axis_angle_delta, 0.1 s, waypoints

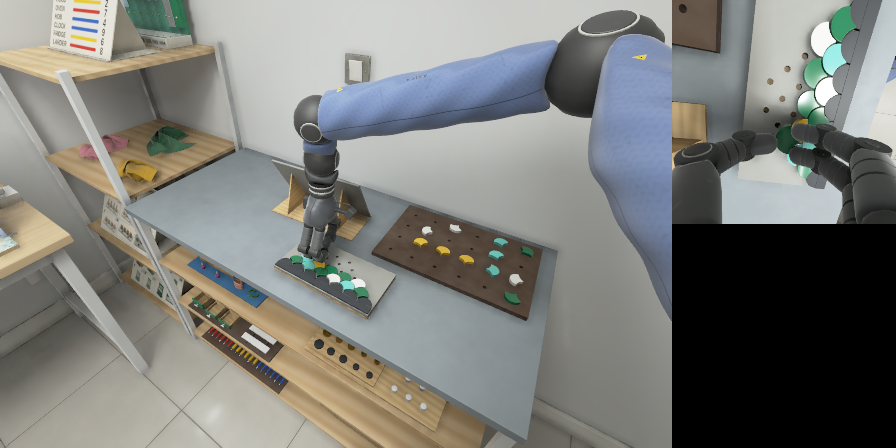R 748 126 49, -5 1 -100, -94 34 5, 14, tips 0 -19 158, 15 18 160, -15 17 160. Camera 142 10 630, 78 10 -62, 13 -99 0

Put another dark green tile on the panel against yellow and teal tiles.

position: 0.4 1.6 -0.3; rotation: 0.10 0.02 -0.99 5.7; gripper: 0.0; thumb: 0.0 0.3 -0.2; index: 0.0 -0.3 -0.2; middle: 0.0 -0.3 -0.2
